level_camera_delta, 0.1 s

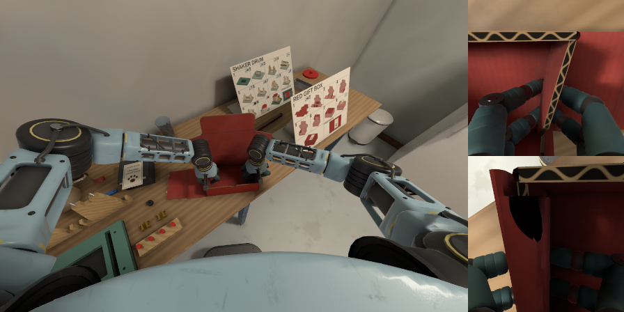R 95 646 329, 4 100 2, -99 4 -12, 4, tips 19 -12 106, 19 9 103, -19 9 103, -19 -11 103. L -109 631 305, -1 100 6, -99 0 -11, 0, tips 18 5 130, 19 -10 129, -19 -7 129, -19 8 130. Base. Head -5 56. Camera 652, 0 83 56, 100 0 0

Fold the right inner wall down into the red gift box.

R502515500499500500496t500503498i500495499m500495499r500505499 L501500502499500500500t500492496i500512494m500511495r500488495 B500500500
